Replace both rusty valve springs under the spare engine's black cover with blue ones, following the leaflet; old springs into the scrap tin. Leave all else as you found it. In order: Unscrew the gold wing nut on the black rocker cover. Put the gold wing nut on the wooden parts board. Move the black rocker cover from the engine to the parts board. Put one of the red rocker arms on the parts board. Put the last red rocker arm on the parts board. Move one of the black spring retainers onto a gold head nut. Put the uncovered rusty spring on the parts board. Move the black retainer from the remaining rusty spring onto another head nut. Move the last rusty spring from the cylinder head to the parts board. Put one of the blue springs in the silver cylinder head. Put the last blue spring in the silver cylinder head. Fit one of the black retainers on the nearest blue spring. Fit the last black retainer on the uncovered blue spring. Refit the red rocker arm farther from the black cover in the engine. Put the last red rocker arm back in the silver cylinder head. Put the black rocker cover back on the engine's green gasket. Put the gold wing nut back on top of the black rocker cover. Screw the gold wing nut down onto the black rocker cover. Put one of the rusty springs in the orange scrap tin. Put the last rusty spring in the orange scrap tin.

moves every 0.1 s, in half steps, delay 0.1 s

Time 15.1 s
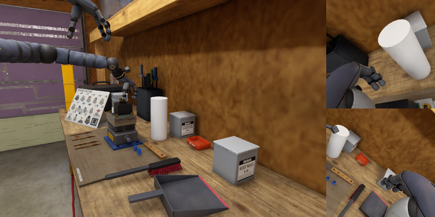C513 R433477420500600500585500553096t515488623i521606624m504606625r487607622l472604602e455439339 L447549532500600500438500421054t518490624i524421626m506421625r490460566l478461560e356488485

L477500525t498493500
L469500516t497494500
L465500505t495496500e464490509
L464500494t494499499
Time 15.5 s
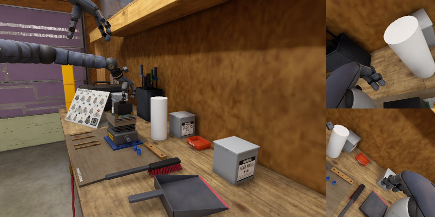C513 R434477421500600500585500553096t515488623i521606624m504606625r487607622l472604602e455439339 L443549536500600500438500421046t520482625i524421626m506421625r490460566l478461560e355489485

L470502481t493502499
L481502472t494505500
L494500467t496507500
L509500467t499508501
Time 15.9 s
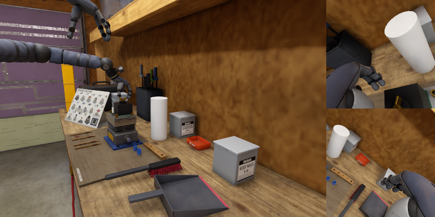C513 R433477421500600500585500553096t515488623i521606624m504606625r487607622l472604602e455439339 L438549532500600500439500421044t512480624i524421626m506421625r490460566l478461560e348487486

L522500473t501507501
L530500481t503506501
L533498494t504504500
L532498505t505502500
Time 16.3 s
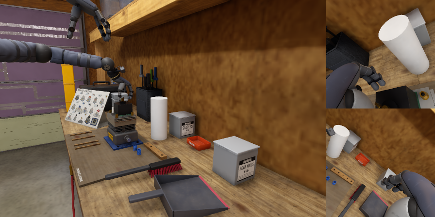C513 R433477421500600500585500553096t515488623i521606624m504606625r487607622l472604602e455439339 L442549527500600500438500421053t510488624i524421626m506421625r490460566l478461560e349487486

L526498518t506499500
L517498528t505496500
L504500530t501496500
L491500531
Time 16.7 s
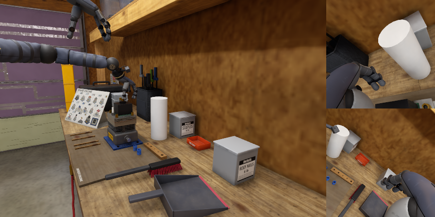C513 R433477421500600500585500553096t515488623i521606624m504606625r487607622l472604602e455439339 L447549531499600500438500421053t516488624i524421626m506421625r490460566l478461560e356488485

L479500525t499498500
L470500517
L468500504e469492508
L469498493
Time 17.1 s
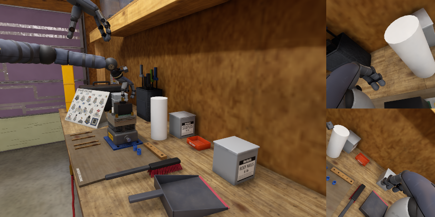C513 R433477421500600500585500553096t515488623i521606624m504606625r487607622l472604602e455439339 L442549536500600500438500421050t515486624i524421626m506421625r490460566l478461560e355489485

L476498481
L485500473
L496500470
L506500471
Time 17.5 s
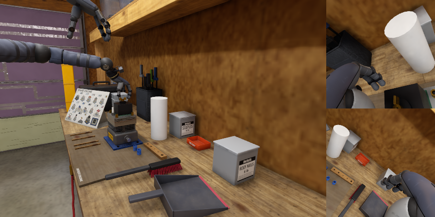C513 R433477421500600500585500553096t515488623i521606624m504606625r487607622l472604602e455439339 L438549531500600501438500421050t515486624i524421626m506421625r490460566l478461560e347488486

L517500476
L526498480
L531500492
L527500501
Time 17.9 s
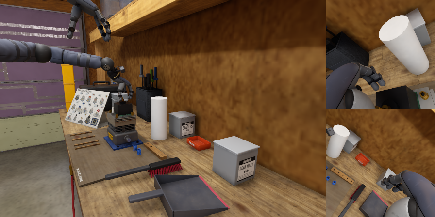C513 R433477421500600500585500553096t515488623i521606624m504606625r487607622l472604602e455439339 L442549527500600500438500421050t515486624i524421626m506421625r490460566l478461560e349488486

L497502503
L469504500
L469502500
L485500500
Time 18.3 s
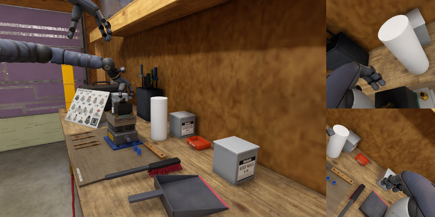C513 R434477421500600500585500553096t515488623i521606624m504606625r487607622l472604602e455439339 L440549528500600500438500421050t515486624i524421626m506421625r490460566l478461560e349488486

hold
hold
L502500499500500500500
hold
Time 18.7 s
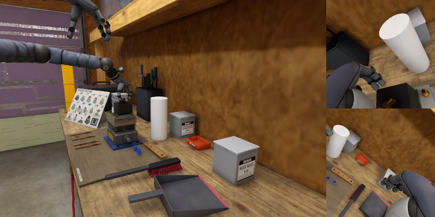C513 R433477421500600500585500553096t515488623i521606624m504606625r487607622l472604602e455439339 L440549528500600500438500421050t515486624i524421626m506421625r490460566l478461560e347488486

L496500499500496500500t500495500i500505500m500505500
Re501500498 L495500496500488500500e502492499
L494500492500482500500i500505500m500505500
L496498493500478500500t500496500i500505500m500505500
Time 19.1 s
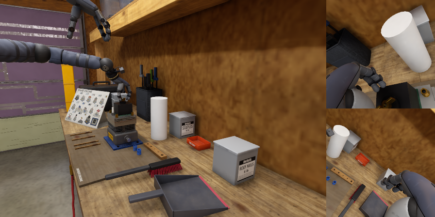C513 R433477421500600500585500553096t515488623i521606624m504606625r487607622l472604602e455439339 L439549527500600500443500418042t515482624i524425626m506425625r490460566l478461560e348487486

L496500493500478500500t500496500i500506500m500505500
L496500493500480500500t500496500i500506500m500505500
L493500494500480500500t500496500i500506500m500505500
L493498494500480500500t500496500i500506500m500505500
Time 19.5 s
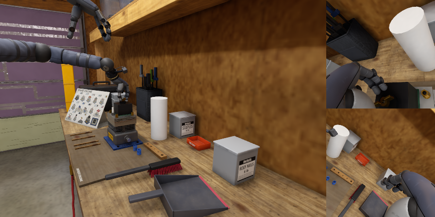C513 R433477421500600500585500553096t515488623i521606624m504606625r487607622l472604602e455439339 L438549526500600500457500410031t515478624i524432626m506431625r490460566l478461560e348487486

L495498495500484500500t500496500i500506500m500505500
Lt500496500i500506500m500505500
Lt500496500i500506500m500505500
Lt499495500i500506500m500505500
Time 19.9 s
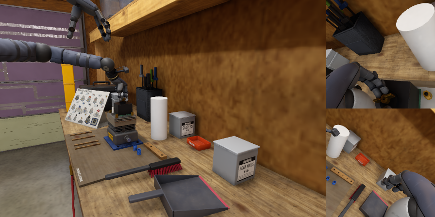C513 R433477421500600500585500553096t515488623i521606624m504606625r487607622l472604602e455439339 L437549525500600500465501406019t516473624i524440626m506438625r490460566l478461560e349487486

Lt499495500i500506500m500505500
Lt500495500i500502499m500505500
L499500498t500495500m500505500
Lt500498499i499504499m500501499
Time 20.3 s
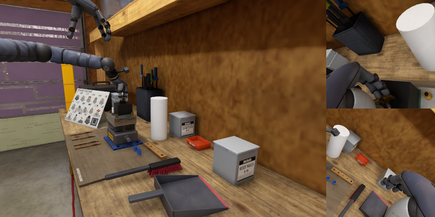C513 R433477421500600500585500553096t515488623i521606624m504606625r487607622l472604602e455439339 L437549525500600500465500406010t515468625i524443626m506443626r490460566l478461560e349487486

Lt500495498i499507499m500502498r500500499l500500499
Lt501491497i498509498m500505497r500500497l501500497
Lt501489497i498509497m499506497
Lt501490497r500500497l501499497
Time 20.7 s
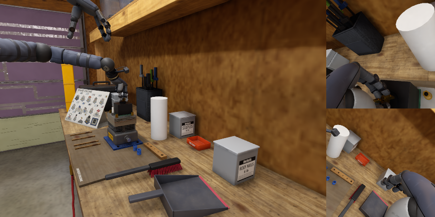C513 R433477421500600500585500553096t515488623i521606624m504606625r487607622l472604602e455439339 L437549525500600500465500406008t515467624i524445626m507443625r490460564l479461558e349487486

L499492498r500500497l501500497
L499480498r500500497l500500498
L494468498r500500497l500500498
L488462499
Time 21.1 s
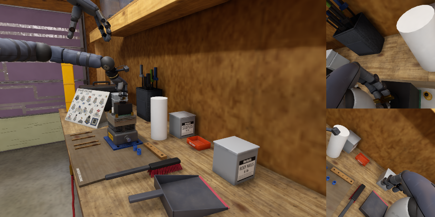C513 R433477421500600500585500553096t515488623i521606624m504606625r487607622l472604602e455439339 L437547525500600500465500406007t515467624i524445626m506443625r490460561l479461555e349486486

L471470500500502500500t501493498i499505498m500503499r500499497l500499498
L448490500500504500500l500499498e445492505
L427514503500504500500e424500504
L415536501500504500500r499499499l500499499e419506500
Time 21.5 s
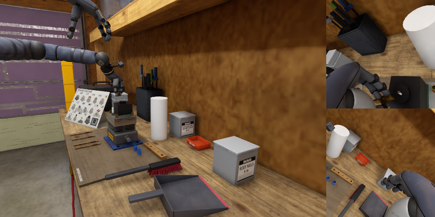C513 R433477421500600500585500553096t515488623i521606624m504606625r487607622l472604602e455438339 L429543525500600501463501407008t515467624i525445626m506443625r490459558l479460552e342484487

L408552502500504500500e414518497
L411558500500504500500e419520492
L417568500498504501500r500498499
L423574500
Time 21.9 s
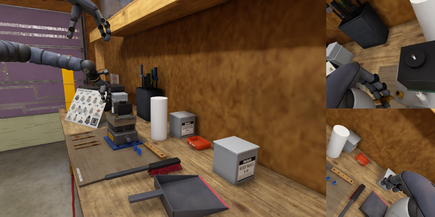C513 R433477421500600500585500553096t515488623i521606624m504606625r487607622l472604602e455439339 L408556526500600500460500408008t515467624i525445626m506443625r490458557l478459552e321488486

L427578501500504500500
L432582500
L438588499500502500500
L444592501500502500500
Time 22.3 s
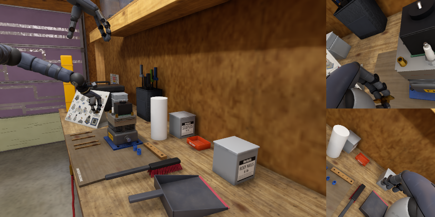C513 R433477421500600500585500553096t515488623i521606624m504606625r487607622l472604602e455439339 L394572526500600500459500409008t515467624i525445626m506443625r490457556l478459552e313491484

L454596502500502500500
L463600500500502500500
L473600499500502500500e526526505
L484598500500502500500t501491497i498506498m500504498e538530506
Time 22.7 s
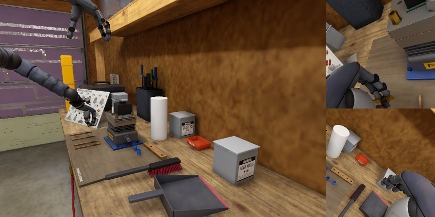C513 R433477421500600500585500553096t515488623i521606624m504606625r487607622l472604602e455439339 L385593526500600500457500410008t515467624i525445626m506443625r490457556l478459552e312496483

L492584500t501490497m500505498e538534504
L497564497t501489497i498507498l500499499e532532503
L501546498
L500534500t501491498i498506498m500504499
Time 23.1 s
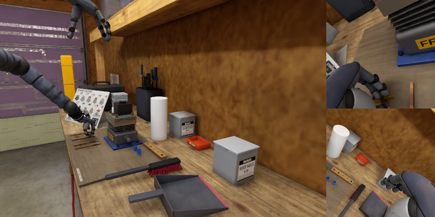C513 R433477421500600500585500553096t515488623i521606624m504606625r487607622l472604602e455439339 L383610526500600500456500410007t515467624i524445626m506444625r490457556l478458551e320502484

L500520500t501493498i499505498m500503499
L501508498
Lm500503498
Lt501492498
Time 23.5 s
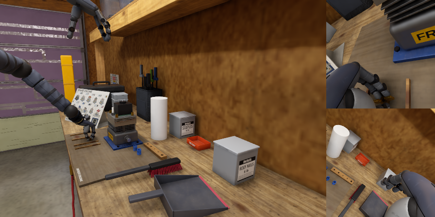C513 R433477421500600500585500553096t515488623i521606624m504606625r487607622l472604602e455439339 L383613526500600500456500410008t514468624i524446626m506444625r490457556l478458551e322506484

L500500500
Lt501496499i499502499m500501499
L500498500t501500500i500499500m500500501
Lt500501500i500498500m500499500
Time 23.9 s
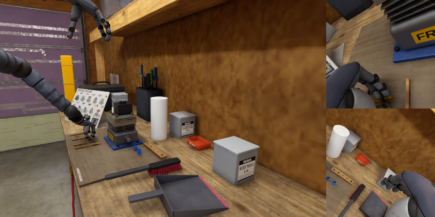C513 R433477421500600500585500553096t515488623i521606624m504606625r487607622l472604602e455439339 L383613526500600500456500410009t514468624i524445626m506443625r490457556l478458551e322506484

L500496500t500503500i500498500m500497500
L500490500t500504500i500497500m500496500
L500478500t500507500i500489500m500491500r500501502l500501501
L500462500500502500500t500514500i500481500m500484500r500500504l501502505
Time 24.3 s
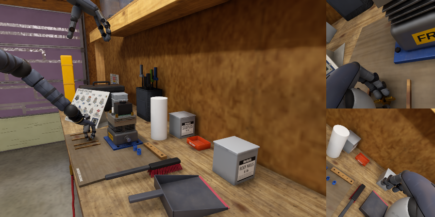C513 R433477421500600500585500553096t515488623i521606624m504606625r487607622l472604602e455439339 L383612526500600500456500410016t514472624i524442626m506439625r490457556l478458551e322505484

L500446500t500515500i499481500m500483500r500501504l500501503
L502430499500504500500t500509500r500503504l501502505
L508412500500506500500r500503504l500500503
L515402500500508500500
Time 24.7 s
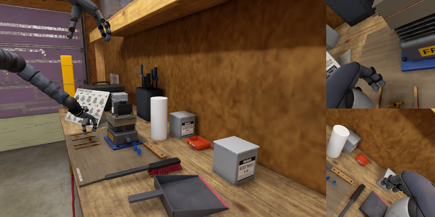C513 R433477421500600500585500553096t515488623i521606624m504606625r487607622l472604602e455439339 L384599526500600501454500411049t514486624i524421626m506422625r490460562l478460556e316499484

L521398500500510500500t501500500r500500502l500500502
L529400500500512500500r500500502
L535402499500512500500
L546406500498514499500r500499501l501500501e499478502
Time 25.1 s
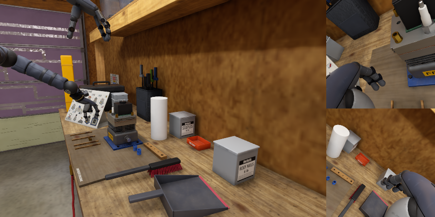C513 R433477421500600500585500553096t515488623i521606624m504606625r487607622l472604602e455439339 L390575526500600501447501415050t515486624i523421626m506421625r490461565l478460559e307492482

L554410498498516499500r500499501e514480508
L565416499500516500500l500501501e528484512
L571422499500516500500e538488513
L579430499500518500500e553482512
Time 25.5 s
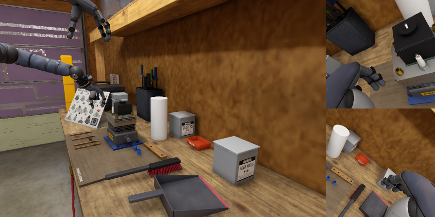C513 R433477421500600500585500553096t515488623i521606624m504606625r487607622l472604602e455439339 L401558526500600500438501421050t515486624i523421626m506421625r490460566l479461560e310489483

L585440499500520500500
L591450500500520500500l501500500
L598462500500522500500
L596482499500524500500
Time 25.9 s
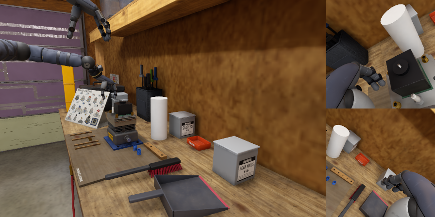C513 R433477421500600500585500553096t515488623i521606624m504606625r487607622l472604602e455439339 L420546526500600500427500431050t515486624i523421626m506421625r490460566l479461560e323485486

L584502498500524500500
L563518499502522499500
L534530499502516499500
L513534499501510498500
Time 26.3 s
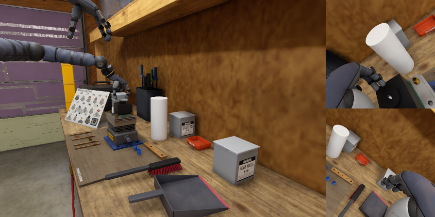C513 R434477421500600500585500553096t515488623i521606624m504606625r487607622l472604602e455439339 L436547525500600500417500445050t515486624i523421626m506421625r490460566l479461560e339486487

L502530501
L498522499
hold
hold
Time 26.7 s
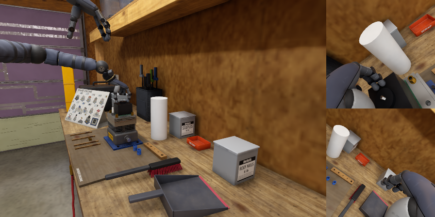C513 R433477421500600500585500553096t515488623i521606624m504606625r487607622l472604602e455439339 L437553525501600500415501447050t515486624i523421626m506421625r490460566l479461560e342488487

hold
L500502500i500500499
Lt500495500i500505499m500505500
Li500505500
Li500505500m500505500
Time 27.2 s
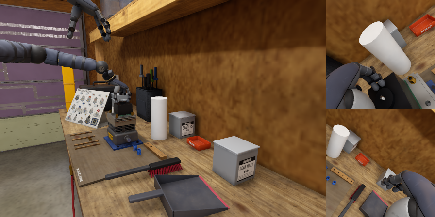C513 R433477421500600500585500553096t515488623i521606624m504606625r487607622l472604602e455439339 L437553525501600500415501447049t515486624i523422625m506422625r490460566l479461560e341489487

Lt500496500i500504500m500505500
Lt500496500i500505500m500505500
Lt500496500m500505500
Lt500495500i500499500m500500499
